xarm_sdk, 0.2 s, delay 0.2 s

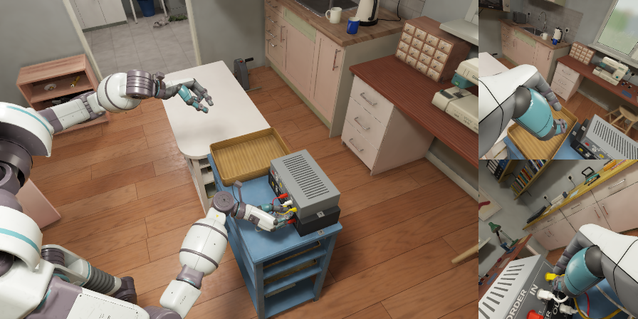R 797 -73 129, 92 13 -37, 13 -99 -4, 0, tips 17 43 153, 25 67 155, 8 56 80. L 628 290 441, 57 -47 -68, -64 -77 0, 9, tips 21 -38 153, 23 -79 155, 9 -55 93. Base. Camera 455 -669 1113, 20 68 -71, 93 -35 -7
right.set_servo_cartesian([796.8, -73.1, 129.2, -174.3, -68.4, 2.2])
right.set_gripper_position(0)
right.move_thumb(16.9, 42.8, 152.8)
right.move_index(24.6, 67.2, 155.0)
right.move_middle(8.5, 55.9, 79.6)
left.set_servo_cartesian([627.7, 289.7, 440.6, -179.9, -47.1, -39.6])
left.set_gripper_position(63)
left.move_thumb(21.3, -37.6, 152.9)
left.move_index(23.3, -79.0, 154.8)
left.move_middle(8.9, -54.6, 92.6)
base.move(0.0, 0.0, 0.0)

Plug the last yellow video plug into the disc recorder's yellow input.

right.set_servo_cartesian([801.8, -72.8, 127.3, -174.4, -68.4, 2.3])
right.move_thumb(22.7, 57.1, 149.1)
right.move_index(26.6, 53.0, 149.9)
right.move_middle(8.5, 55.9, 78.6)
left.set_servo_cartesian([630.0, 290.3, 439.3, -180.1, -47.0, -39.4])
left.set_gripper_position(66)
left.move_thumb(21.2, -37.7, 153.0)
left.move_index(23.5, -78.9, 154.5)
left.move_middle(8.9, -54.7, 92.6)
base.move(-0.1, 0.0, 0.0)
